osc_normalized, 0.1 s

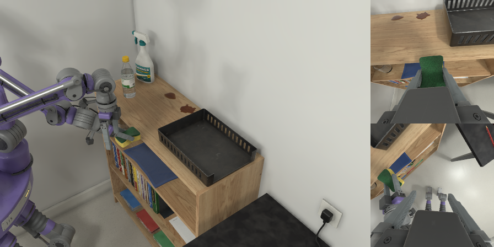R 435 85 459, 0 0 -100, 0 -100 0, 80. L 423 276 313, 50 51 -70, 73 -69 1, 48. Camera 863 -899 1351, -13 77 -62, 99 16 -1

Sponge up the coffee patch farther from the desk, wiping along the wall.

[0.000, 0.000, 0.000, 0.000, 0.000, 0.000, -1.00, 0.006, 0.136, 0.054, -0.002, 0.016, 0.022, -0.15]
